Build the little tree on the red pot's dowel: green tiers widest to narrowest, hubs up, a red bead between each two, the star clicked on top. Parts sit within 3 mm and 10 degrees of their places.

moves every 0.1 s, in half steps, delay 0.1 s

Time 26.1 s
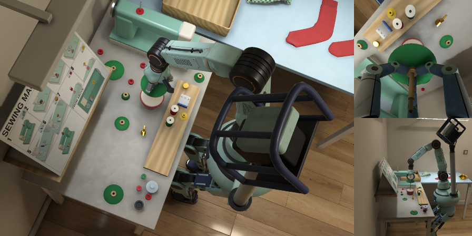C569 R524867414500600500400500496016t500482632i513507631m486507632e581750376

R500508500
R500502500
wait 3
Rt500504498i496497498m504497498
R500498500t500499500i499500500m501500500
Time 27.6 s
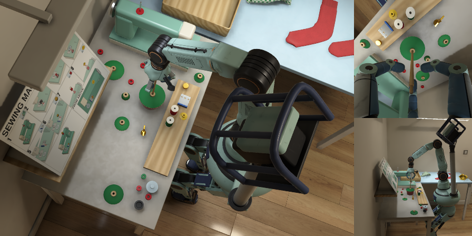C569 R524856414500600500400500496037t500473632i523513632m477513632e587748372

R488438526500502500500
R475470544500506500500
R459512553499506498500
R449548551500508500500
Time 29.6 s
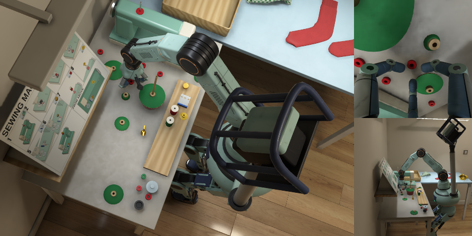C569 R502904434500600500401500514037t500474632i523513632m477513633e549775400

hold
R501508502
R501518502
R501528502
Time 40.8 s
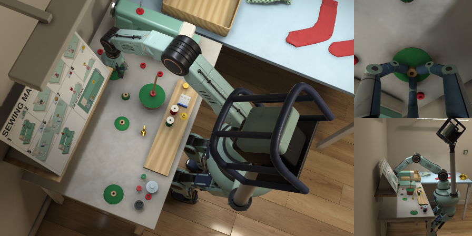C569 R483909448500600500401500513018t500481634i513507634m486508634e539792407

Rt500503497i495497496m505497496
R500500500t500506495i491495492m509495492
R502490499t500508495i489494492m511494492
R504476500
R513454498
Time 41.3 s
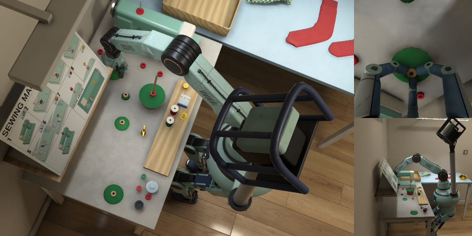C569 R483908448500600500401500513016t500481632i512507632m487507632e539792407

R522434496
R537418493
R545410491
R548408483
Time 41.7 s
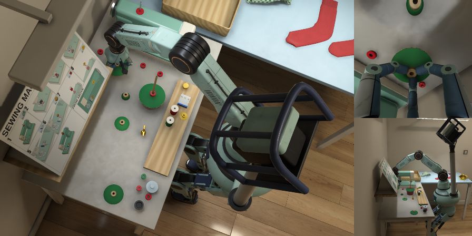C569 R488895447500600500401500513016t500481632i512507632m487507632e545781404

R547410477499498498500
R548410470499494498500
R550410465499494498500
R550412460499494498500
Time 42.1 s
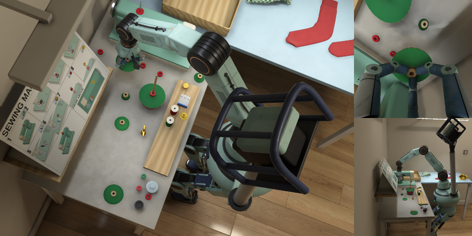C569 R500872441499600500401499511016t500481632i512507632m487507632e561763393

R547416459499492498500
R549416458499492498500
R549418458499492498500
R547424459499494498500
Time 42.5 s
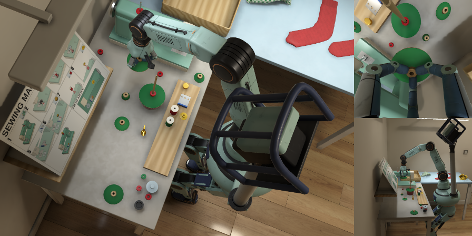C569 R509856434499600501400499506016t500481632i512507632m487507632e571755385

R541434465499496498500
R528454475
R515474486499498498500
R505488493
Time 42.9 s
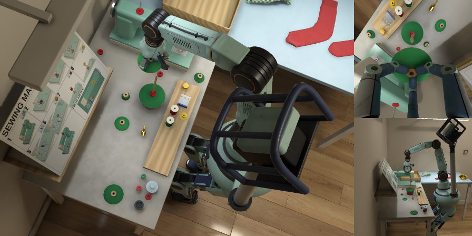C569 R518842426499600501400499503016t500481632i512507632m487507632e583749376

R501494497
hold
hold
hold
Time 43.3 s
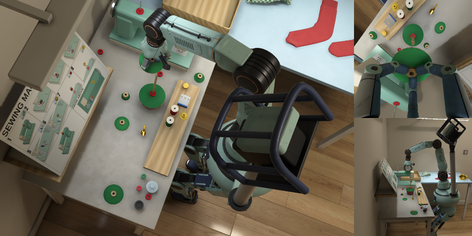C569 R519840425500600500400500502016t500481632i512507632m487507632e584749375

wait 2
R505500491
R510502480
R516500465
R522502454
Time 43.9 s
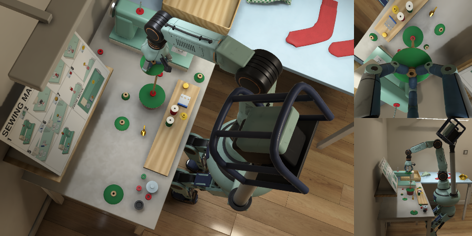C569 R520840422500600500400500502016t500481632i512507632m487507632e585748374

R519508457
R514512469
R506516486i491493493m509494494
R501518497
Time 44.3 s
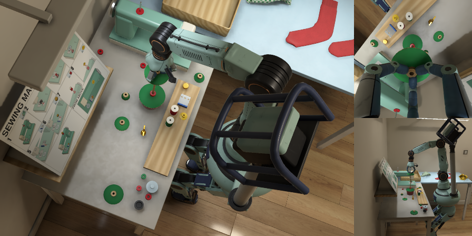C569 R524843414500600501400500502016t500481632i512507632m487507632e591747369

R500518500497500499500
R500518500
R500520500
R500522500
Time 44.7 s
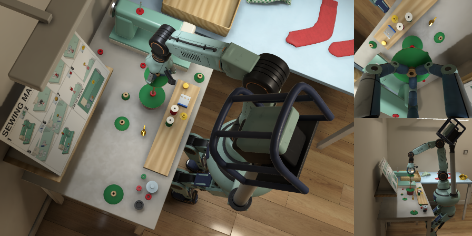C569 R524847414500600500400500502016t500481632i512507632m487507632e589747370

R500532500
R500546500
R498562501
R498568501
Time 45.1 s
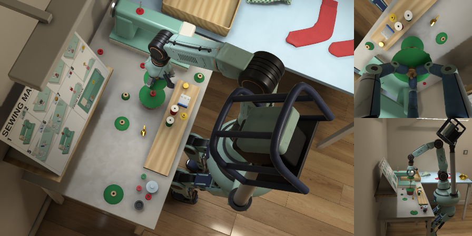C569 R524855414500600500400500502016t500481632i512507632m487507632e587748372

R500560500
R500548500
R500532500
R500520500
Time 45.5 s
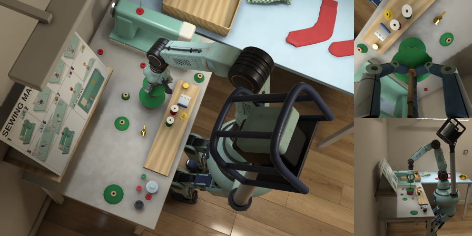C569 R524868414500600500400500502016t500481632i512507632m487507632e580750377

hold
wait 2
Rt500504498i495496497m505497497
R500498500t500499500i499500500m501500500
Rt500498500i502501500m498501500
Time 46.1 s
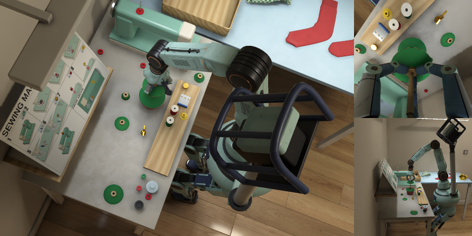C569 R524869414500600500400500502016t500481632i512507632m487507632e579750377

R500498500t500496500i504502500m496502500
R500490500t500490500i512507500m489506500
R500480500t500487502i514508500m486508500
R500460500t500492500m490506500
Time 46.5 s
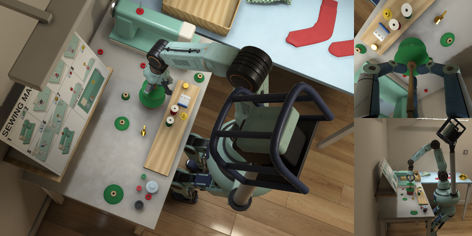C569 R524868414500600500400500502026t500476632i517509632m483509632e580750377

R500440500t500497500i506503500
R502424499i502501500
R499418503
R497432517502500499500
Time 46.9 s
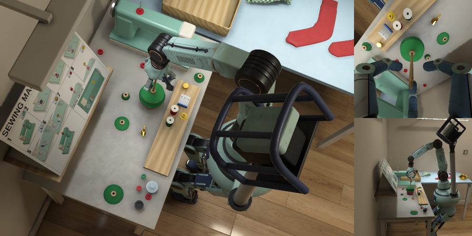C569 R524856414500600500400500502047t500468633i527515632m473515632e586748373

R492458537
R488488562500496500500
R485516579502494499500
R485546579502494499500
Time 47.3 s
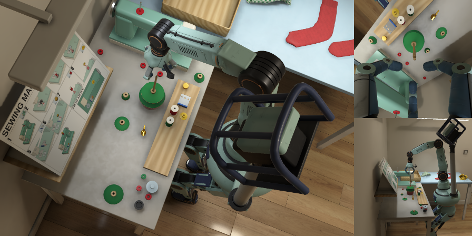C569 R522846422500600500400500501047t500468633i527515632m473515632e586748373

R489568568503494501500
R491584555504494500500
R492590544504492500500
R492592537504492500500
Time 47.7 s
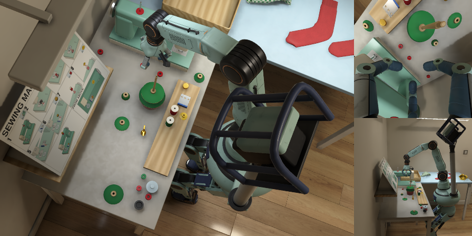C569 R520859437500600501400500497047t500468633i527515632m473515632e575753384

R492594537503492501500
R490594538503492501500
R488594539504494500500
R486590536505494502500
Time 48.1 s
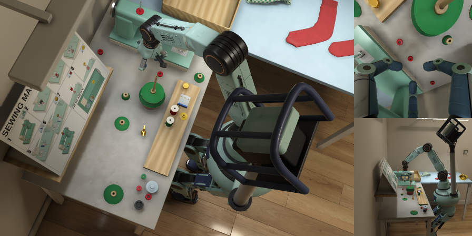C569 R517882447500600503401501490047t500468633i527515632m473515632e562764398

R487586533504494503500
R491574527503494501500
R494558521
R496538511
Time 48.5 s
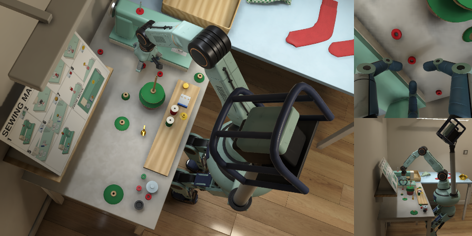C569 R515898453500600505401501486047t500468633i527515632m473515632e556772405

R498522505
R498510501
R500504500
hold
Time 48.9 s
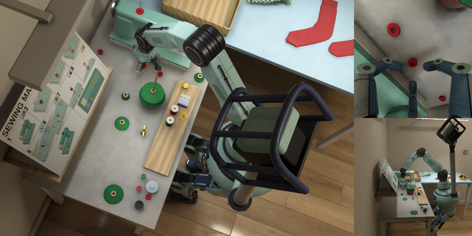C569 R515904455500600505401501486047t500468633i527515632m473515632e554776408

hold
hold
R500512500t500504500i496498500m504498500
R502526499
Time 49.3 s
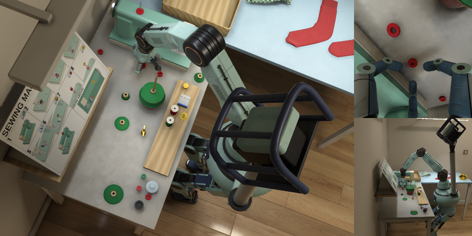C569 R515904455500600505401500486047t500468633i527515632m473515632e554776408

R502534499t500504500i496498500m504498500
R499532498t500506500i496498500m504498500
R499526498t500506500i496498500m504498500
R500516500i496498500m504498500
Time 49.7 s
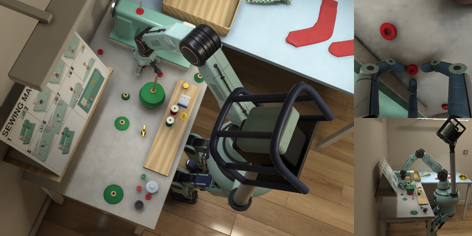C569 R515911454500600505401501486036t500475633i523513632m478513632e552780410

R500508500t500503500i496498500m504498500
Rt500503500i496498500m504498500
Rt500503500i496498500m504498500
Rt500503500i496498500m504497500
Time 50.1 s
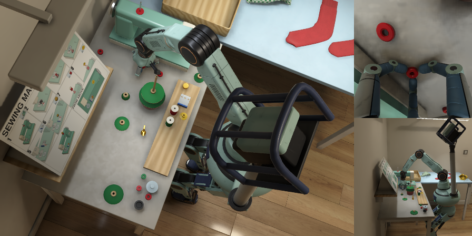C569 R515912454500600505401500486025t500480633i517510632m483510632e551781411

Rt500504500i496498500m504497500
Rt500500499i500499500m501499499
Rt500502497i496497497m505498496
R501500502t500506495i492495494m509495493
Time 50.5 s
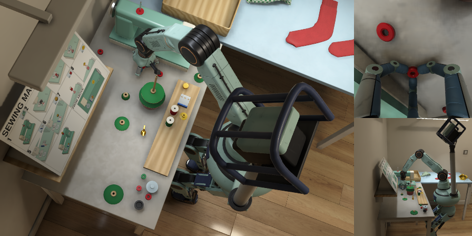C569 R515912454500600505401500486022t500480632i516509632m484509632e551781411

R502490499t500508495i489494492m511494492
R501476497i490494493
R503454492m510495494
R504432485
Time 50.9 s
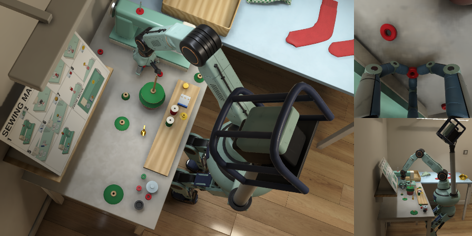C569 R515909454500600505401500486020t500481631i515509631m485508631e552779410

R506414475497498499500
R507404470
R508402463497498499500
R507404459497498499500
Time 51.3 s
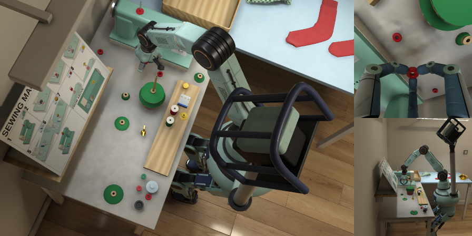C569 R516890449499600505401500485020t500481631i515509631m485508631e559768401

R505402455497498499500
R504402454496498500500
R505408451495498498500
R504410449
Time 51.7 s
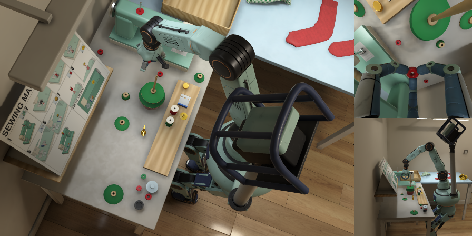C569 R518866437499600503401500483020t500481631i515509631m485508631e572755386

R505412442497498499500
R510416437497498499500
R515430435496498497500
R517448438495498498500
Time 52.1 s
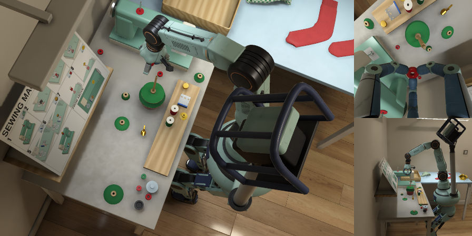C569 R519850426500600502402500482020t500481631i515509631m485508631e581750378

R514470455
R509488473
R505496487
hold
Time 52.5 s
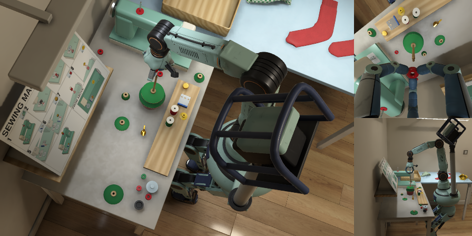C569 R522844417500600500402500481020t500481631i515509631m485508631e588747371

R501500497
hold
R500500500
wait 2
R505502493
R511504486
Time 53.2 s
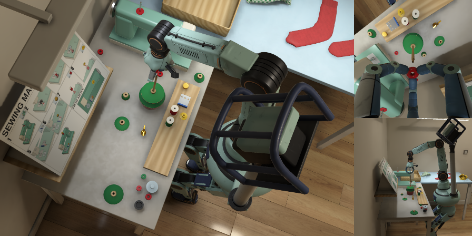C569 R522844417500600500402500482020t500481631i515509631m485508631e588747371

R511512486
R506518490
R501520497
R500520500
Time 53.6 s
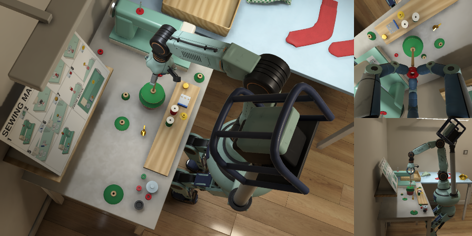C569 R524846414500600500402500482020t500481631i515509631m485508631e590747370

R500520500
R500520500
R500524500
R500532500
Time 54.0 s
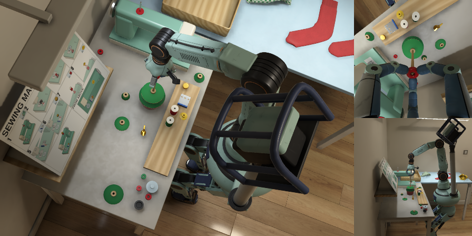C569 R524851414500600500402500482020t500481631i515509631m485508631e588747371

R500550500
R500562500
R500560500
R500548500
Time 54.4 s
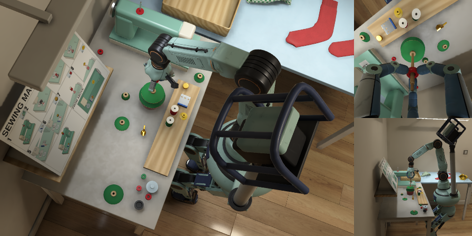C569 R524861414501600500402500482020t500481631i515509631m485508631e584749374

R500532500
R500518500
R500510500
hold
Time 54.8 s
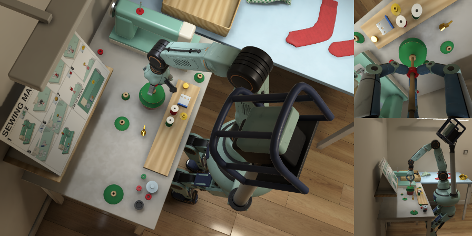C569 R524869414500600500402500482020t500481631i515509631m485508631e580750377

R500500500
hold
Rt500505498i492495495m507496496
R500498500t500502499i497498498m503499499
Rt500499500i501500500m499500500
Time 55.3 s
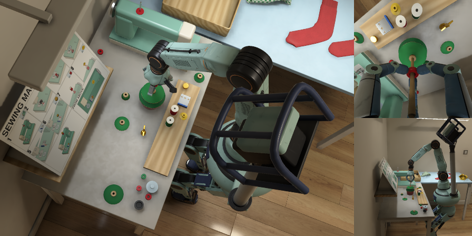C569 R524869414500600500402500482020t500481632i515509631m485508631e580750377

R500498500t500497500i503502500m497502500
R500496500t500495500i504503500m496502500
R500490500t500487501i511507500m489507500
R500478500t500490501i509505501m490506501
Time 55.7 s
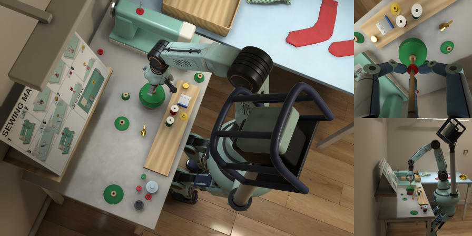C569 R524868414500600500402500482028t500477632i518511631m482510632e580750377

R500454500t500494501m493504501
R500432500t500499500
R501422497
R498422492
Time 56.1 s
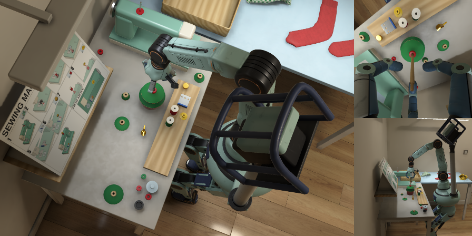C569 R524855414500600500402500482046t500469633i526515632m473515633e587748372

R490440471
R481462447
R473484422
R468504407
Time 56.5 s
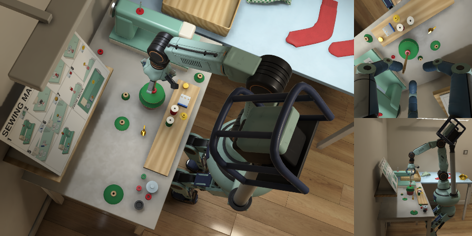C569 R521845403500600500402500482046t500469633i526515632m473515633e592746369

R465522401498502501500
R463534402
R466546408
R468554411
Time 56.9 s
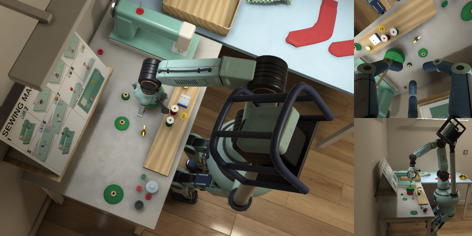C569 R514850385501600501402501482046t500469633i526515632m473515633e590747369

R468560411
R469560413498502501500
R469560413
R469560413496502502500
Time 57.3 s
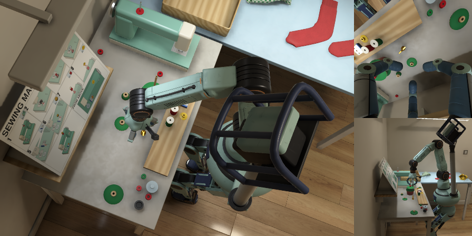C569 R508863366501600501401501483046t500469633i526515632m473515633e580749369

R468562411
R469560413
R468560411498502501500
R469558413
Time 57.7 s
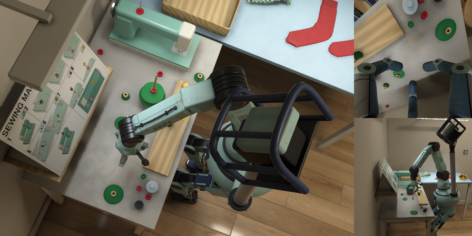C569 R501876347501600501401501484046t500469633i526515632m473515633e566754364

R470560412
R470560412
R469562415
R470560421496502502500
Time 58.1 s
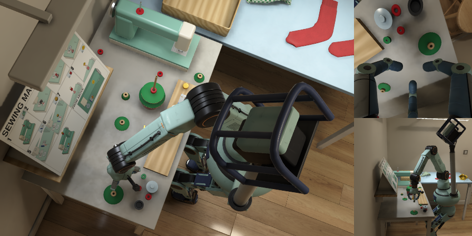C569 R494888328501600501401501485046t500469633i526515632m473515633e552763354

R476554434
R482546449
R488534466
R493522481
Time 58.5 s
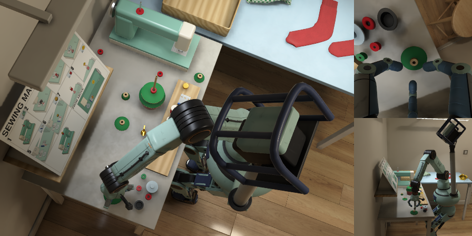C569 R489900314500600500401500486046t500469633i526515632m473515633e542774344

R499512494
R500504500
R500500500500500500500
hold
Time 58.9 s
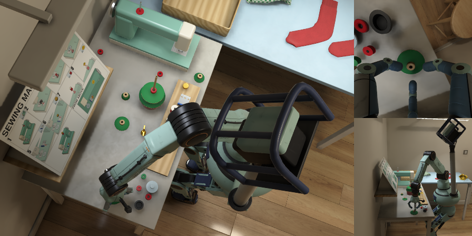C569 R489901313500600500401500486046t500469633i526515632m473515633e541775343

hold
hold
R500512504t500504500i496498500m504498500
R500524509
R497530508m504498500
